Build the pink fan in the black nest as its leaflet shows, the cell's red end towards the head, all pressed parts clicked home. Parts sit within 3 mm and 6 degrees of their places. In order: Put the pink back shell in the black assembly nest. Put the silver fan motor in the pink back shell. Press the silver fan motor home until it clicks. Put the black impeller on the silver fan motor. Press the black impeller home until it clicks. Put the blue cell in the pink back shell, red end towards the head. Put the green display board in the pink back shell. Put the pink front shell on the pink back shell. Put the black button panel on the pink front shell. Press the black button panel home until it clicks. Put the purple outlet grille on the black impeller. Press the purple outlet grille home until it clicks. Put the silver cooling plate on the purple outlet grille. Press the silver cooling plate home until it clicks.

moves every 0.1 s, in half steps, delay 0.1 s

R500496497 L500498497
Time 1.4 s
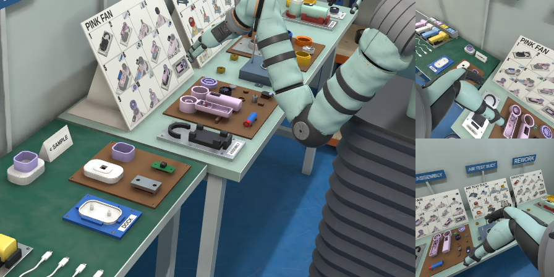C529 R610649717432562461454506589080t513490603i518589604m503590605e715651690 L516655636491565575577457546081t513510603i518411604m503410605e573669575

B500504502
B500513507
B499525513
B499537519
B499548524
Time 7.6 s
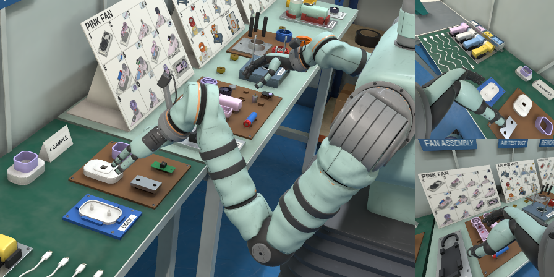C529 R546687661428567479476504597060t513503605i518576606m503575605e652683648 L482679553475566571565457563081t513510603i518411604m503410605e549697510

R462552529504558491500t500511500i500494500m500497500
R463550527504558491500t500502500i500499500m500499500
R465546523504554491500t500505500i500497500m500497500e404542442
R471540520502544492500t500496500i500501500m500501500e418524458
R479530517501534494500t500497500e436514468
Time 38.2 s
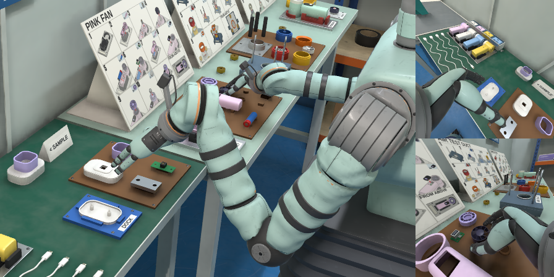C529 R537718710427566517522500597030t513510605i513568605m505536562e634684655 L482679553475566571565457563081t513510603i518411604m503410605e550697510

Rt500505500i500495500
Rt500504500i500495500
Rt500504500i500495500
Rt500504500i500495500
Rt500502500i500498500
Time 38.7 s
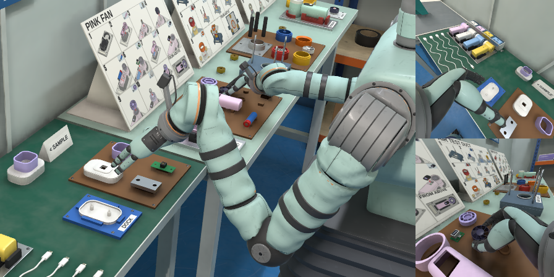C529 R537718710427566517522500597020t513516605i513562605m505536562e634684655 L482679553475566571565457563081t513510603i518411604m503410605e550697510

Rt500506499i500494499m500500498
Rt500510498i501491498m500500497
hold
Rt501511498i502489498m500500497
Ri501489498m500500497
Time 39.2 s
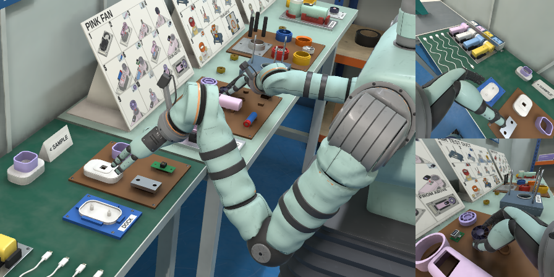C529 R537718710427566517522500597019t513517605i513561605m505536559e634684655 L482679553475566571565457563081t513510603i518411604m503410605e550697510

hold
Rm500500497
R501492498
R501480498
R502468496m500500498
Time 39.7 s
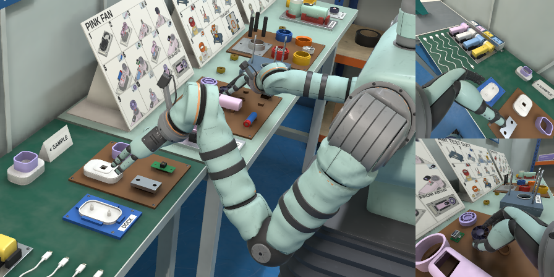C529 R537717710427566517522500597019t513517605i512560605m505536555e634684655 L482679553475566571565457563081t513510603i518411604m503410605e550697510

R498456490
R493450481e498492508
R484452464m500501499e490500502
R473460445499500502500e477514487
R463470428497500501500e465526475
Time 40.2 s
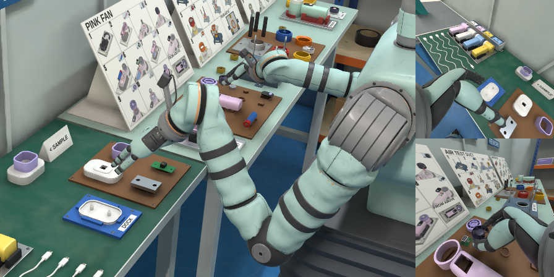C529 R534706703427566517522500597019t513517605i512560605m505537553e633684655 L482679553475566571565457563081t513510603i518411604m503410605e550697510

R458476414e456530466
R456484409e452534460
R454490408500502500500e448532456
R454494408e447530453
R456494409497500501500e448524451
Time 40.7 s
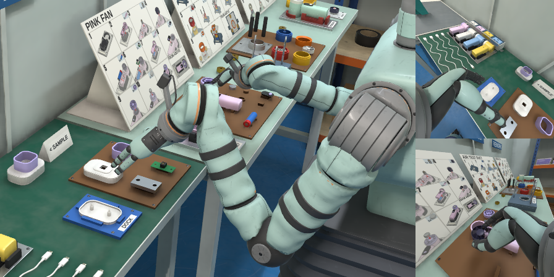C529 R522703679427566517524501597019t513517605i512560605m505537553e620693644 L482679552475566571565457563081t513510603i518411604m503410605e550697510

R456498409e448522450
R457500412e449518448
R459504417498500499500e453512449
R461508422e458508454
R469510435e467506462
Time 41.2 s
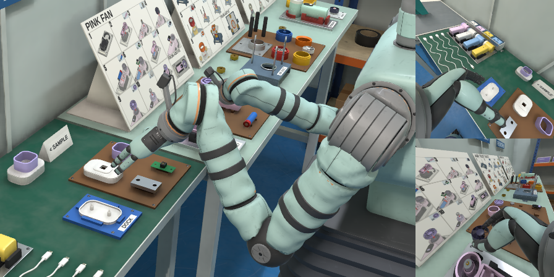C529 R510704655427567516524503597019t513517605i512560605m505537553e607697629 L481679552475566571565457563081t513510603i518411604m503410605e550696509

R479506450e475504473
R490502473
hold
R503498499
hold
hold
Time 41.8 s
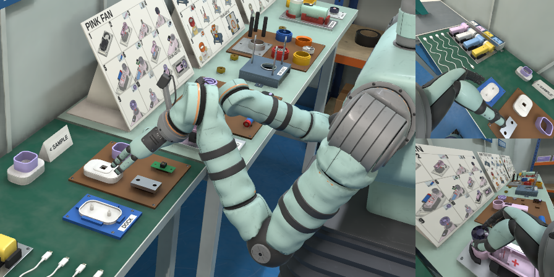C529 R507706649427567516523503597019t513517605i512560605m505537553e604698626 L481679552475566571565457563081t513510603i518411604m503410605e550697510

hold
R502498501
hold
hold
Rt500511498m500500499
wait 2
R500502500
R500506500
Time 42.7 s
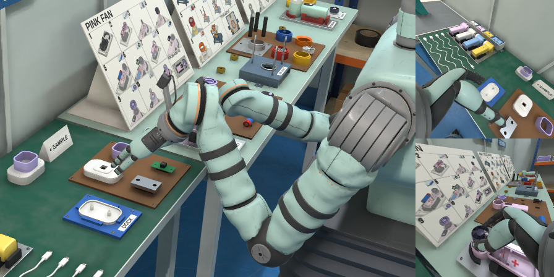C529 R507706649427567516524503597019t513517605i512560605m505537552e604698626 L482679552475566571565457563081t513510603i518411604m503410605e550697510

R501508498498500499500
R503510499
R503508499
R503506499
hold
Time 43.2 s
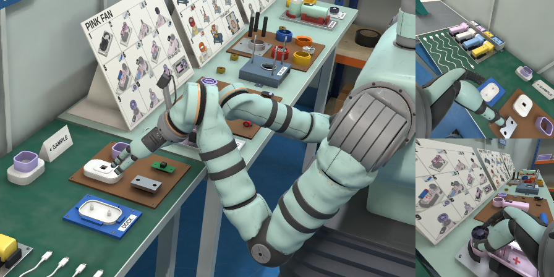C529 R507709649427567515524504597019t513517605i512560605m505537552e605698626 L482679552475566571565457563081t513510603i518411604m503410605e550697510

R501500498
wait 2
Rt500508499i501492499
Rt500503500i500497500
Rt500499500i500501500
Rt500499500i500501500
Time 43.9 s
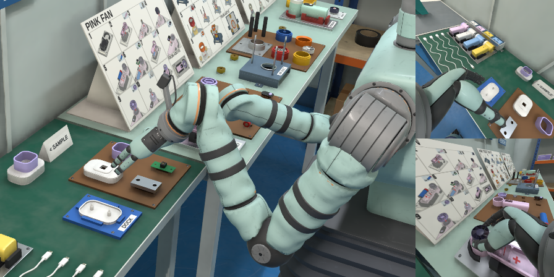C529 R507709649427567515524503597020t513516605i513561606m505537552e605698626 L482679552475566571565457563081t513510603i518411604m503410605e550697510

Rt500498500i500502500
Rt500498500i500502500
Rt500497500i500503500
Rm500500502
Rt500499500m500500505
hold
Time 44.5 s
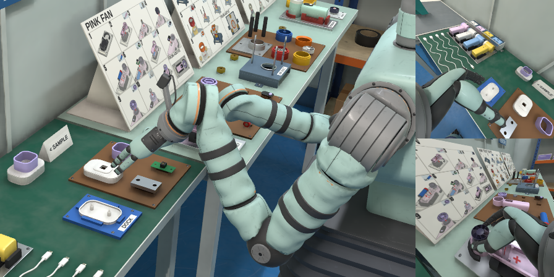C529 R507709649427567515524504597025t512513605i513565606m505537553e605698626 L482679552475566571565457563081t513510603i518411604m503410605e550697510

R502494501m500500505
R502482501m500500505
R503468499
R501464498m500499503
R501464498e488496501
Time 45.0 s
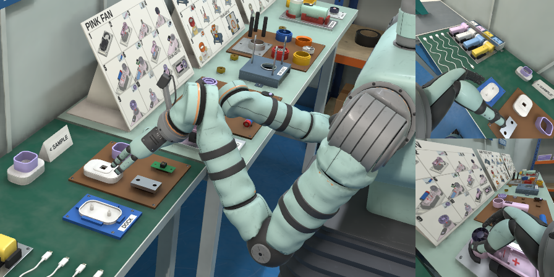C529 R507705649427567515523504597026t512513605i513565606m505537561e603698625 L482679552475566571565457563081t513510603i518411604m503410605e550697510

R501476498
hold
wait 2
Ri500501500m500500501
Rt500495501i501507501m499501510
Rt500486501i504516501m499513530
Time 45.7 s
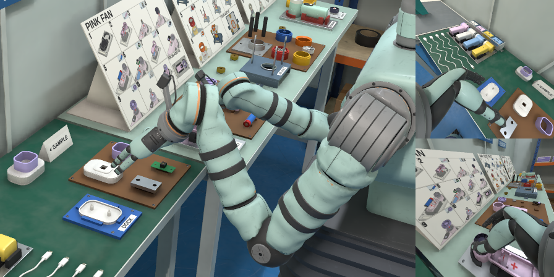C529 R506702649427567515524504597027t512512605i513567606m505536564e603697625 L482679552475566571565457563081t513510603i518411604m503410605e550697510

Rt500480499i505518500m499532540
Rt500482498i505516498m500549532
Ri504509497m501539514
Rm501525502
Rm501511499
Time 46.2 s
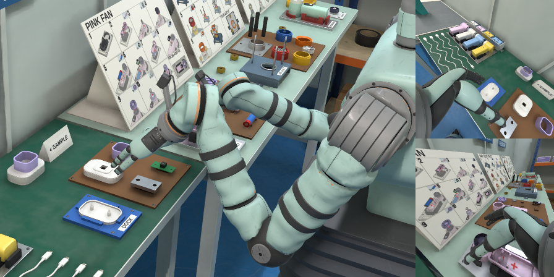C529 R507702649427567515524504597080t513491604i519588604m505584605e603697625 L482679552475566571565457563081t513510603i518411604m503410605e550697510

Ri501501500
Rt500505501i500497501m500498500
R501496498499500493500t500511501i500488501m500491500
R500496496497500483500t500515501i500485501m500488500
R496496494496500476500t500513500i500487500m500488500
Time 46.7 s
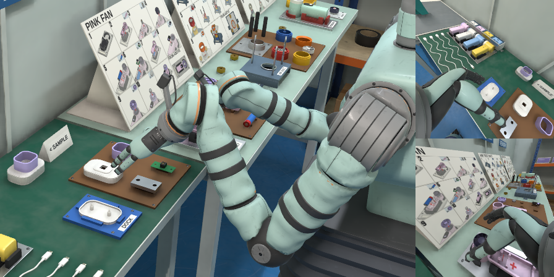C529 R507702648432572514524503597067t513500605i520578605m505581605e600697623 L482679552475566571565457563081t513510603i518411604m503410605e550697510

R494496493494500471500t500511500i500488500m500488500
R495498491493500468500t500511500i500489500m500488500
R495496491494500466500t500507500i500495500m500490500e449482476
R495496491495500464500t500505500i500496500m500495500e448478478
R495498491493498464500t500501500i500499500m500499500e447476476
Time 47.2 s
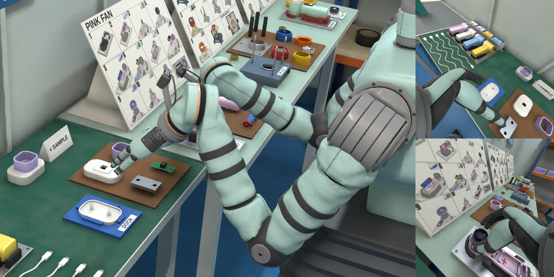C529 R505703646457590509524502597039t512513605i520566605m505565605e587693616 L481679552475566571565457563081t513510603i518411604m503410605e550697510

R495498491492498465500t501505500i500496500m500499500e449472481
R493498490492500465500t500499500i501500500m501500500e450468490
R493498490494500466500t500505500i500497500m500497500e452466495
R495498491494500466500t500499500i500501500m500499500e455468497
R496496494494498471500i499500500e461470499
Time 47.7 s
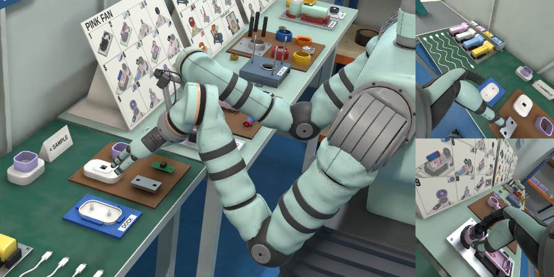C529 R505703644489599502524501597034t513517605i520563605m505563605e574685613 L481679552475566571565457563081t513510603i518411604m503410605e550697510

R498498495495498478500i500501500
R500498496497500488500e483484503
R501496498
hold
hold
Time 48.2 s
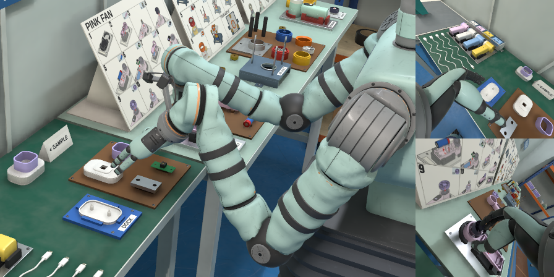C529 R504703643500600499523501597036t513515605i520564605m505564605e570682613 L482679552475566571565457563081t513510603i518411604m503410605e550697510

R504502502
R504510502502500501500
R502514501e506500516
R503514499e505500518
R503518499
R503522499
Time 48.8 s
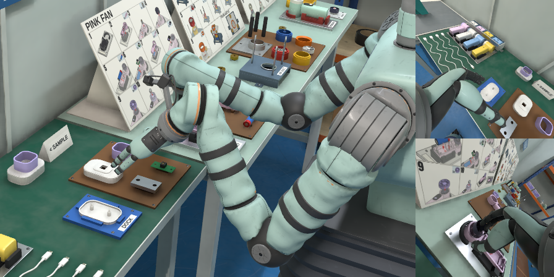C529 R504705643499600502523499597036t513515605i520564605m505564605e571682616 L482679552475565571565457562081t513510603i518411604m503410605e550696509

Rm500500501
hold
hold
Ri500500501m500500502
Rt500503500i500498501m500499502
R504508502494498499500i500500501m500500501
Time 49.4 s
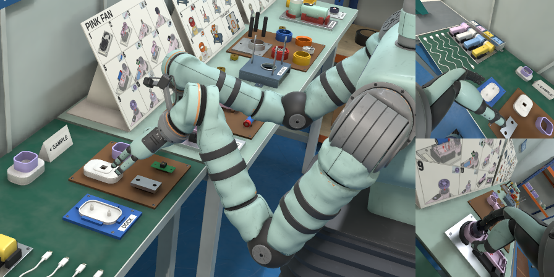C529 R504706643499600503523497597035t513515605i520563605m505563605e571682616 L482679552475566571565457562081t513510603i518411604m503410605e549696509

R511494505493494501500t500508499i500498500m500498500
R526482514495482502500t501512498i499494499m500495499
R543472527497470505500t501514497i499493499m500493499
R564474538499458506500t500496500i500499500m500499500e576536569
R577482547499446506500m500502501e602530598
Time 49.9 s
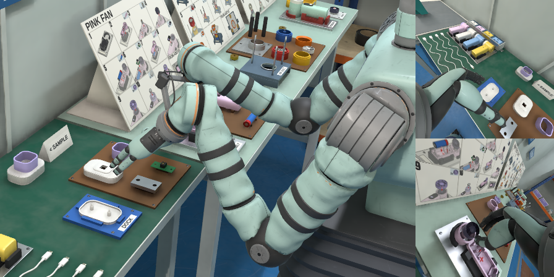C529 R513702649496600500501500600017t514528603i519557605m506558604e583689624 L481679552475566571565457562081t513510603i518411604m503410605e550697510

R580488551499440506500t499490502e619514615
R579492552497438505500
R581498553496438505500i500501500
R581498553495438506500
R581498553495438506500
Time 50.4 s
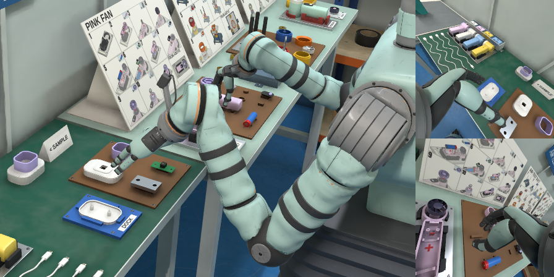C529 R534701663491600495446500584030t513518605i520560605m506561605e620685654 L481679553475566571565457562081t513510603i518411604m503410605e550697510

R580500551493440506500
R575506548493442506500
R568512547495446506500
R557514540496456505500
R543512531496468503500
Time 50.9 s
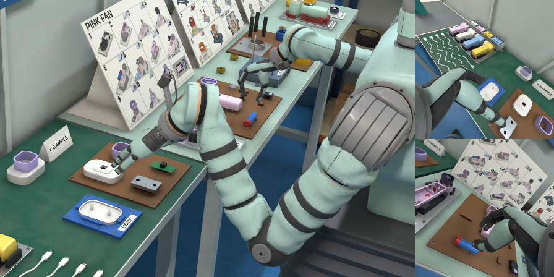C529 R554704675492599486411500546030t513518605i520561605m506561605e651670662 L482679552475566571565457562081t513510603i518411604m503410605e550697509

R523506517497482501500
hold
R501496498
hold
hold
hold
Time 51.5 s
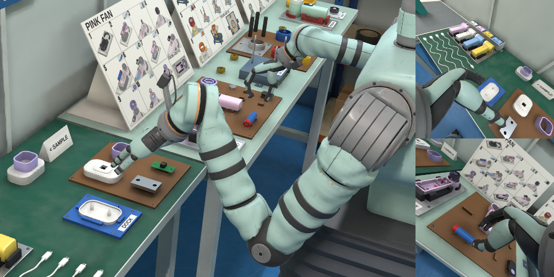C529 R557705678493598484408500539030t513518605i520561605m506561605e653668662 L482679553475566571565457563081t513510603i518411604m503410605e549697509

hold
R502496496
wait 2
R493510490
R488524483
R484534477
R484540477e484538477
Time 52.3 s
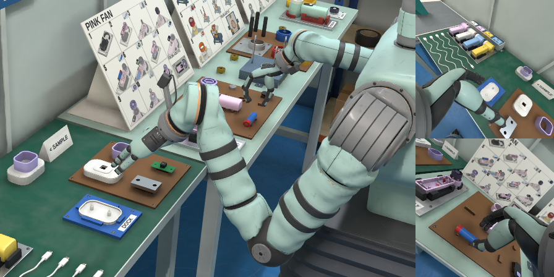C529 R554710675493598484408500539030t513518605i520561605m506561605e651672661 L482679553475566571565457563081t513510603i518411604m503410605e549697509

R488536483502500501500
R494532489
R499524493
R502516496
R501506498
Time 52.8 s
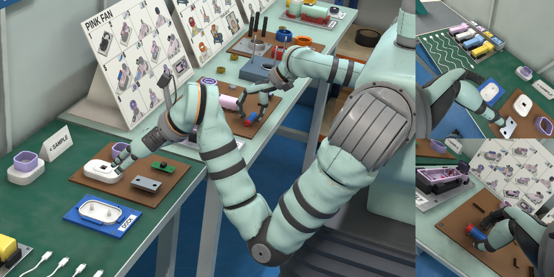C529 R552719673493598484408500539030t513518605i520561605m506561605e649678656 L482679553475566571565457563081t513510603i518411604m503410605e550697510

R501500498
hold
Rt500504500i500498500m500497500
Rt500506500i500496500m500495500
Rt500506500m500495500
Rt500505500i500496500m500495500
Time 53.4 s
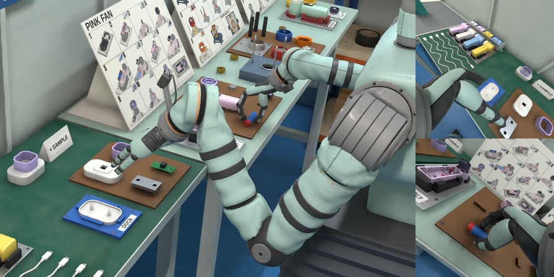C529 R552719673493598484408499539022t513522605i520557605m506557605e649678656 L482679553475566571565457563081t513510603i518411604m503410605e549697510

Rt500505500i500496500m500495500
Rt500505500i500496500m500495500
Rt500503500i500496500m500495500
Rt500500499i500496500m500500499
Rt500504499i499500500m500498499
